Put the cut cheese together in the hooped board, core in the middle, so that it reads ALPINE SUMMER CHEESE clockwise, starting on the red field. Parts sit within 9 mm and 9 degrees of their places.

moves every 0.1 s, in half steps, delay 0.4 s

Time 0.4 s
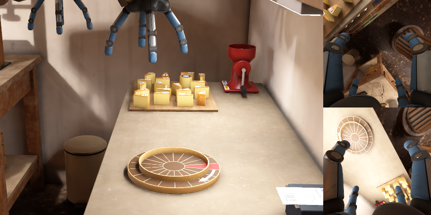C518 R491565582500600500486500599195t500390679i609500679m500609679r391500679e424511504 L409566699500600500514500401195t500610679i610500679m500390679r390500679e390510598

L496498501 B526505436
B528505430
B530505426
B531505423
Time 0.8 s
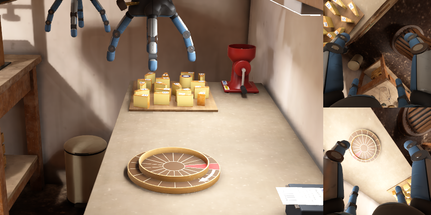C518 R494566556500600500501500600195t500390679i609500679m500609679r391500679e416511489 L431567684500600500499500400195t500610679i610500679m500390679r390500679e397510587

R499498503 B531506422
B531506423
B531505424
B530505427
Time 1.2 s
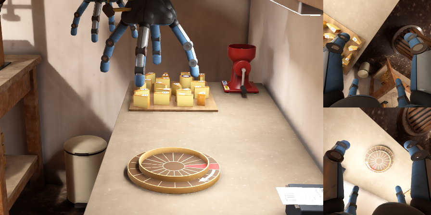C518 R491566517500600500523500597195t500390679i609500679m500609679r391500679e399511469 L458567656500600500477500403195t500610679i610500679m500390679r390500679e403510569

B528505432
B525505438
B522504445
B518504453
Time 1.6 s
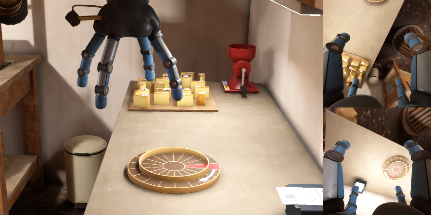C518 R479566477500600500545500589195t500390679i609500679m500609679r391500679e378511453 L479567620500600500455500411195t500610679i610500679m500390679r390500679e405510549

B515503462
B511502471
B507502482
B503501492
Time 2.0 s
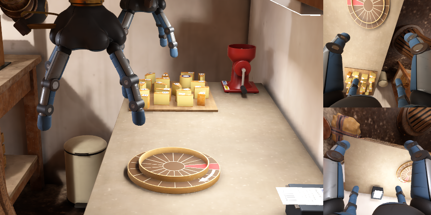C518 R464566451500600501560500580195t500390679i609500679m500609679r391500679e361511444 L489567592500600500440500420195t500610679i610500679m500390679r390500679e404510534

hold
hold
hold
hold
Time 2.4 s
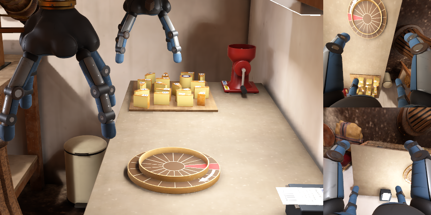C518 R457566442500600501565499576195t500390679i609500679m500609679r391500679e354511442 L491567581500600500435500424195t500610679i610500679m500390679r390500679e402510529

hold
hold
hold
hold
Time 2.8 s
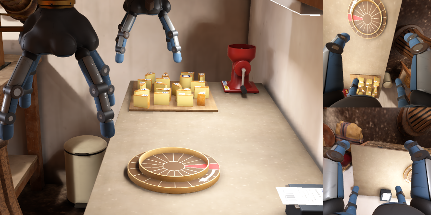C518 R457566442500600500565500576195t500390679i609500679m500609679r391500679e354511442 L491566582500600500435500424195t500610679i610500679m500390679r390500679e402510529

Li505500498r495500498
Li517500492r483500493
Li520500490r480500490
Li523500487r478500487
Li518500489r484500489
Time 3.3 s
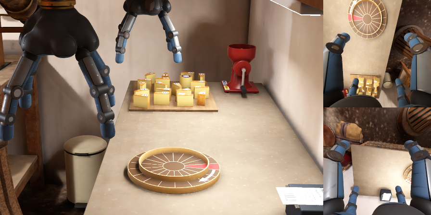C518 R457566442500600500565500576195t500390679i609500679m500609679r391500679e354511442 L491566582500600500435500424195t500610679i612500678m500390679r387500678e402510529

Li513500491r486500490
Li509500493r491500493
Lr494500495
L499500504t500498500m500502500
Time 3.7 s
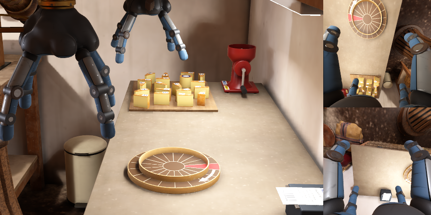C518 R457566442500600500565500576195t500390679i609500679m500609679r391500679e354511442 L491567582500600500435500424195t500610679i640500663m500390679r362500664e402510529

L499506511500502500500t500492500m500508500
L497514524500506500500t500488500m500512500r499500499
L495532556500518500500t500489500m500511500
L494550590500528500500t500492500m500511500
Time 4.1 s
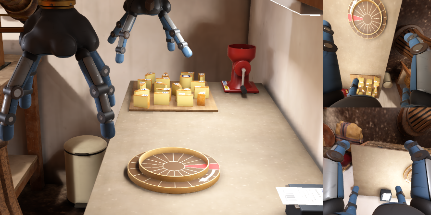C518 R457566442500600500565500576195t500390679i609500679m500609679r391500679e354511442 L491567582500600500435500424195t500609679i645500658m500391679r355500658e402510529

L494562616500536500500t500495500m500511500e568478513
L491566627500540500500t500495500m500511500e587472522
L491568632500540500500t500494500m500511500e604476529
L489568632502540499500t500493500m500511500e616480538
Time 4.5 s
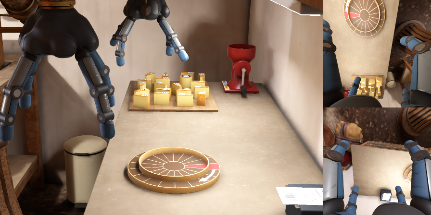C518 R457566442500600500565500576195t500390679i609500679m500609679r391500679e354511442 L490574593500600500426500433171t500595679i646500658m500405679r354500657e408508530

L489566626502540499500t500492500m500511500
L491562619502538499500t500492500m500512500
L491558614502534499500t500492500m500512500
L492556610502532499500t500492500m500512500
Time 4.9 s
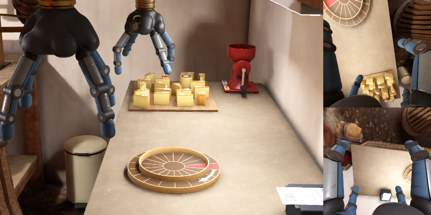C518 R457566443500600500565500576195t500390679i609500679m500609679r391500679e354511442 L488589621500600499409499459149t500588679i646500658m500419679r354500657e431501537

L493556607502532499500t500492500m500512500
L491556608502534499500t500492500m500512500e613518587
L491554608502534499500t500491500m500512500
L493554606502532499500t500489500m500513500
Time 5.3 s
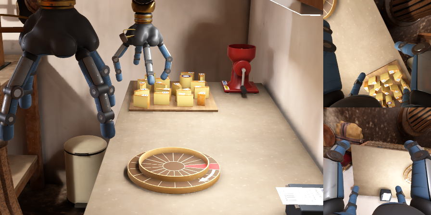C518 R458566442500600500565500576195t500390679i609500679m500609679r391500679e354511442 L486602645500600499401500486124t500577679i646500658m500433679r354500657e460500552

L492558604502532499500t500488500m500512500
L493548582501524497500t500488500m500506500
L495528548501514497500t500487500m500504500e534522546
L496510520502506499500t500487500
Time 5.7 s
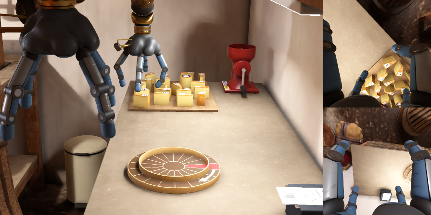C518 R458565443500600500565500576195t500390679i609500679m500609679r391500679e354511442 L484615669499600499401500512098t500566679i646500658m500448679r354500657e485505574

Lt500496499i499500500m500507498r501500501
Lt500489496i497500503m500519493r505500504
Lt500497499i500500499m500503499r500500501
Lt500491498i496500503m500507498r503500503
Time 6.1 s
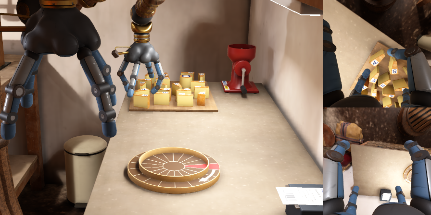C518 R458565443500600500565500576195t500390679i609500679m500609679r391500679e354511442 L484623681500600499403500525074t500549679i646500658m500455679r354500657e496510588

Lt500502502i501500499m500489504r497500498
Li503500497
L496498501i503500497r498500498
Li505500496
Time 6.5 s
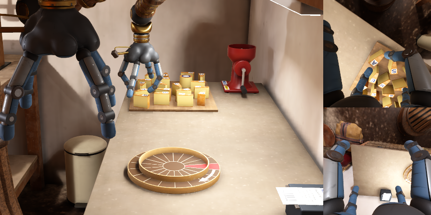C518 R458566443500600500565500576195t500390679i609500679m500609679r391500679e354511442 L484622681500600500403500525057t500542677i642500661m500465676r356500659e496511588

Li505500496m500499500
Li508500493
Li504500496
L498500501
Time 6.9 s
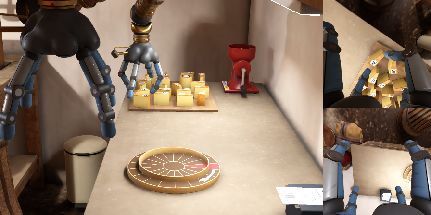C518 R458565443500600500565500576195t500390679i609500679m500609679r391500679e354511442 L483622681500600500403500525068t500544679i639500663m500457679r355500658e496511588

L498510501
L500522500
L500526500
L501522502
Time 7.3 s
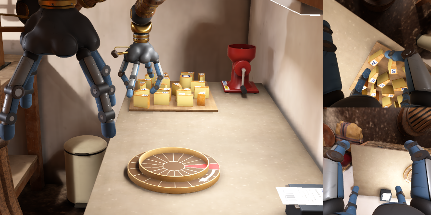C518 R458565443500600500565500576195t500390679i609500679m500609679r391500679e354511442 L483622681500600500403500525068t500544679i645500658m500456679r354500658e496511588

L498514501
L496508501
L498504501
L498500501
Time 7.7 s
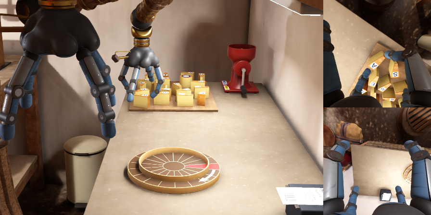C518 R458566443500600500565500576195t500390679i609500679m500609679r391500679e354511442 L484628681500600500403500525068t500544679i646500657m500456679r354500657e497515588

hold
hold
Lt500497500m500504500
Lt500495500m500505500
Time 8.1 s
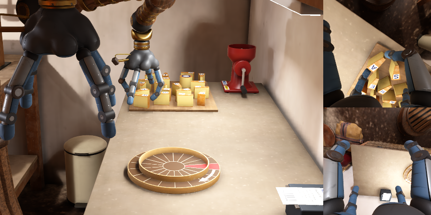C518 R458565443500600500565500576195t500390679i609500679m500609679r391500679e354511442 L484629681500600500403500525068t500544679i646500657m500456679r354500657e498516588

Lt500495500m500505500
Lt500495500m500505500
Lt500495500m500505500
Lt500498499i500500501m500504498
Lt500496497i496500504m500508496r504500504
Lt500493496i493500506m500512494r507500506
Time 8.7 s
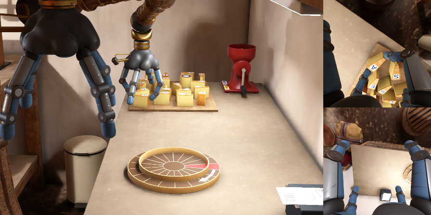C518 R458565443500600500565500576195t500390679i609500679m500609679r391500679e354511442 L484629681500600500403500525059t500539679i646500657m500461679r354500657e498516588

L498496501t500492497i491500508r508500506
L498480501i490500508m500510496r508500506e491482492
L498460501i493500505r508500506e485468492
L496436501i494500504r508500505e479466480
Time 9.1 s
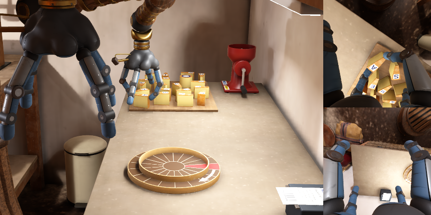C518 R458565443500600500565500576195t500390679i609500679m500609679r391500679e354511442 L484629681500600500403500525056t500538678i642500661m500463678r357500660e498516588

L497420499i496500503r508500505e477492463
L500426487i495500503r508500505e474498454
L507446470m500510497r508500505
L516472440500498500500i498500501r509500505
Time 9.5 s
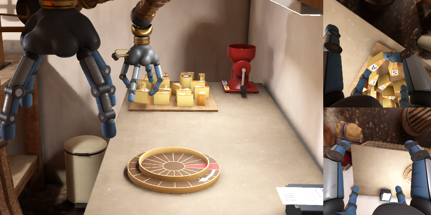C518 R458566443500600500565500576195t500390679i609500679m500609679r391500679e354511442 L484621681500600500403500525055t500538678i631500669m500463678r368500668e495510587

L525492410500496500500i497500502r507500504
L533498388500494500500e412506392
L534498379500494500500m500511496r504500501e399500397
L534498379497494499500i499500500r502500501
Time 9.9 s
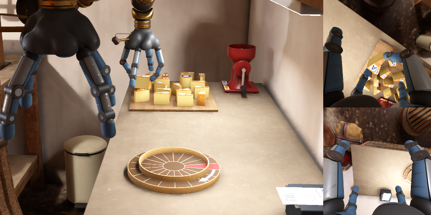C518 R458565443500600500565500576195t500390679i609500679m500609679r391500679e354511442 L486609674500600500403500524055t500538678i627500672m500463678r378500674e487508575

L536498379497494499500i501500499r502500501
L538498378498494501500i500500499e400512426
L536500381498494501500i497500501e403508437
L536500381497494499500e412510451
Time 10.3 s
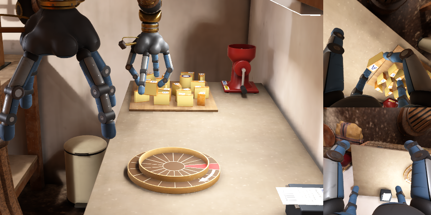C518 R458566442500600500565500576195t500390679i609500679m500609679r391500679e354511442 L494608648500600501402500519055t500538678i624500674m500463678r383500677e466509552

L536500381497494499500i494500503e419514459
L538498380497494499500e428514467
L538498380497494499500e439514474
L538498380497494499500i497500501e449514479
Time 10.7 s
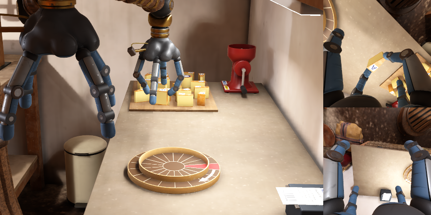C518 R458566443500600500565500576195t500390679i609500679m500609679r391500679e354511442 L502608620500600501401500514055t500538678i622500674m500463678r384500677e445512538

L538500380497494499500e459516484
L538500380497494499500e468518487
L539498382497494499500e478518490
L539498382497494499500e489520493
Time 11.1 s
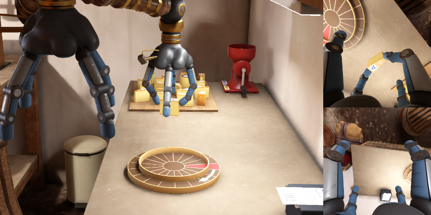C518 R457565442500600500565500576195t500390679i609500679m500609679r391500679e354511442 L510608593500600501400500509055t500538678i617500677m500463678r384500677e429515532

L538500384497496499500e496520495
L534502394497496499500e505520496
L530506412497496499500e512522498
L522516446e519520500
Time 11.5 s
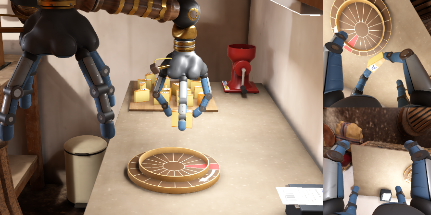C518 R457566442500600500565500576195t500390679i609500679m500609679r391500679e354511442 L518608565500600501400500504055t500538678i616500677m500463678r384500677e423519529

L513522477496498499500
L507514496
hold
hold
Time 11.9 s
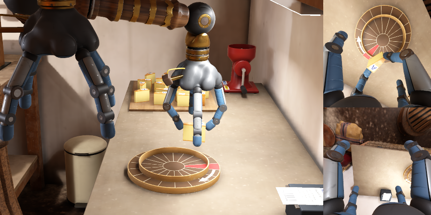C518 R457566442500600500565500576195t500390679i609500679m500609679r391500679e354511442 L524610545500600501400500501055t500538678i616500677m500463678r384500677e423523528

hold
hold
hold
L501498504
